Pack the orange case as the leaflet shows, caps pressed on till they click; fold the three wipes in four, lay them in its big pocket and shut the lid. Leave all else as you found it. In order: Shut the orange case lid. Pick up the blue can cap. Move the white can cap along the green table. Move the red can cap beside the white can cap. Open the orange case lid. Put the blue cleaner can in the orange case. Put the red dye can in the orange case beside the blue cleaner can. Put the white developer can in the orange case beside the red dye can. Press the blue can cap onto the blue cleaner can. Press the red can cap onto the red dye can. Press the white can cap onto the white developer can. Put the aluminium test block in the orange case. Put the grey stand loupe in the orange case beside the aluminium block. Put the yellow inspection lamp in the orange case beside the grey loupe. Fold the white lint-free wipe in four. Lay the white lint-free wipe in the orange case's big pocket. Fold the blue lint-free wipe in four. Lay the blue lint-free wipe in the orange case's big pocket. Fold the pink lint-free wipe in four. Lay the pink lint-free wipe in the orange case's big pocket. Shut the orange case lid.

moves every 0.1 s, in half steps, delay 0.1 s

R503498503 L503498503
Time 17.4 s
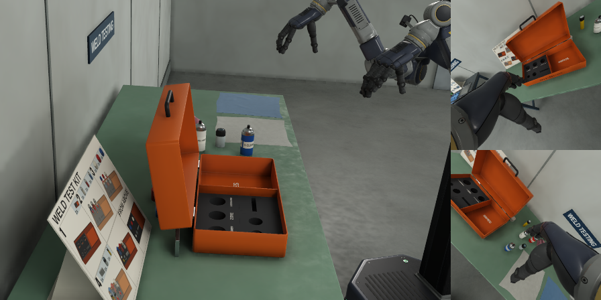C524 R567610711500600500404500471096t515488623i521606624m504606625r487607622l472604602e637617706 L613612617500600500596500529096t515512623i521394624m504394625r487393622l472396602e677622599

R503494503 L503494503
R503484503e498486501 L501484504e498486501
R501470504e498472501 L501470504e498472501
R501458504e497460503 L503456503e497460503
R503452503e497454505 L503448503e497454503
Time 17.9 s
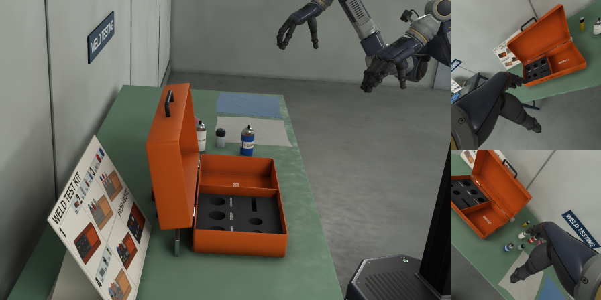C524 R567604711500600500404500471096t515488623i521606624m504606625r487607622l472604602e636611707 L613605617500600500596500529096t515512623i521394624m504394625r487393622l472396602e677616599

R503458503e497460503 L501456504e498460501
R503460503e498462501 L503460503e498462501
R501462502e498464501 L501462502e498464501
R501464502e498466501 L501464502e498466501
R501466504e497468500 L503466503e497468500
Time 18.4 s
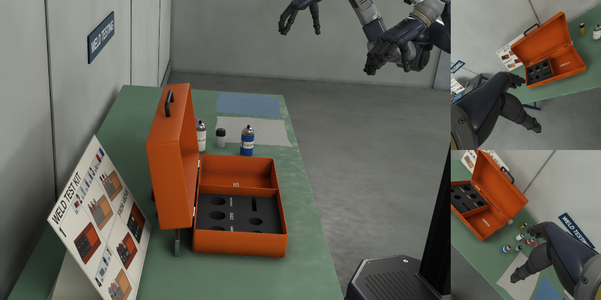C524 R567594710500600500404500471096t515488623i521606624m504606625r487607622l472604602e636602707 L613595617500600500596500529096t515512623i521394624m504394625r487393622l472396602e677607599

R501462504e497462500 L503462503e499464498
R503456503e500458500 L501456504e500458500
R503456503e498458501 L501456504e498458501
R503458503e498460501 L503458503e498460501
R501466504e499466498 L503464503e499466498
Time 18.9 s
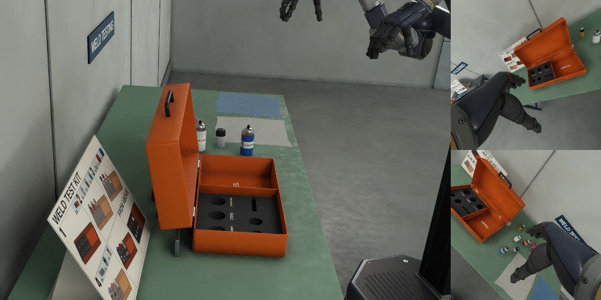C524 R567583710500600500404500471096t515488623i521606624m504606625r487607622l472604602e636592707 L613584617500600500596500529096t515512623i521394624m504394625r487393622l472396602e677596599

R503478503e502476496 L503476503e500476497
hold
hold
hold
hold
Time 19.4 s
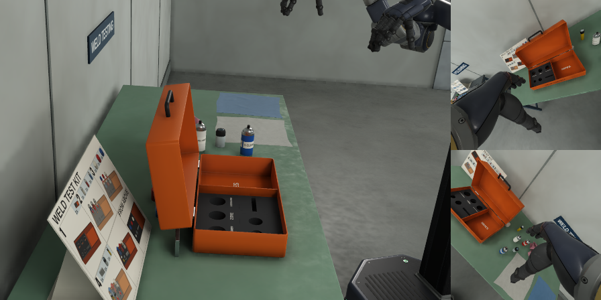C524 R567579710500600500404500471096t515488623i521606624m504606625r487607622l472604602e637586706 L613581617500600500596500529096t515512623i521394624m504394625r487393622l472396602e677591599

hold
hold
Re481514511
Re467528520
Re461526525
Re469524523
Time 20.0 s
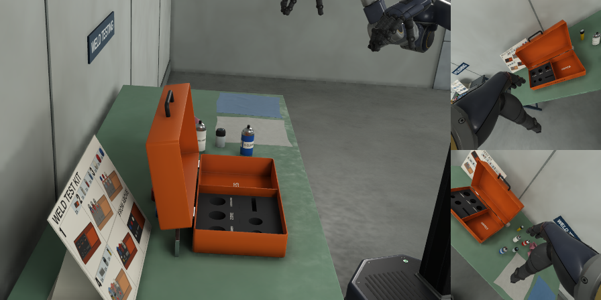C524 R567579710500600501404500471096t515488623i521606624m504606625r487607622l472604602e633589708 L613581617500600500596500529096t515512623i521394624m504394625r487393622l472396602e677591599

hold
hold
hold
hold
hold
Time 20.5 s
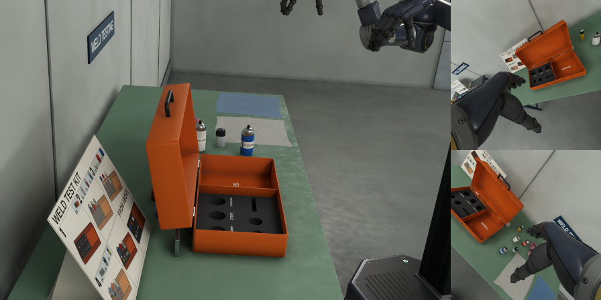C524 R567579710500600500404500471096t515488623i521606624m504606625r487607622l472604602e629592711 L613581617500600500596500529096t515512623i521394624m504394625r487393622l472396602e677591599

hold
B502503499
B505509497
B508517495
B511524493
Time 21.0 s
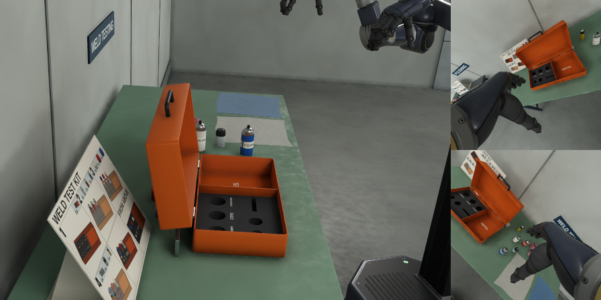C524 R566579710500600500404500472096t515488623i521606624m504606625r487607622l472604602e629592709 L612580616500600500596500528096t515512623i521394624m504394625r487393622l472396602e676591597

B515530490
B518535488
B521540487
B523545486
B525550484
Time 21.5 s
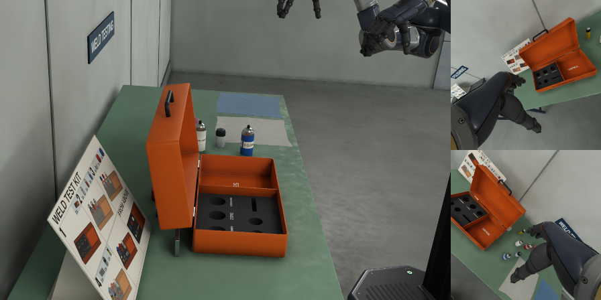C524 R562579694500600500403500476096t515488623i521606624m504606625r487607622l472604602e625592694 L604581599500600500597500524096t515512623i521394624m504394625r487393622l472396602e668591580

B527554482
B530557481
B531560481
B532562480
B532563480
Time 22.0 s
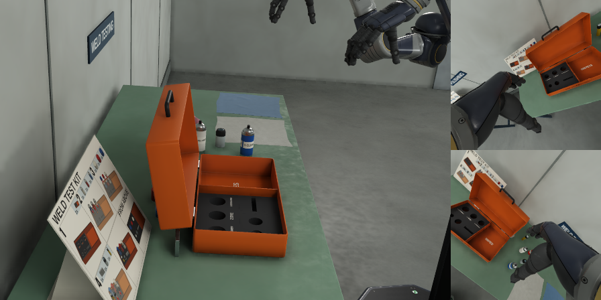C524 R554579671500600500402500482096t515488623i521606624m504606625r487607622l472604602e617592667 L589581572500600500598500518096t515512623i521394624m504394625r487393622l472396602e652591550

R503498503 L503498503 B532563480
B532562479
B532562479
B531560480
B530558482
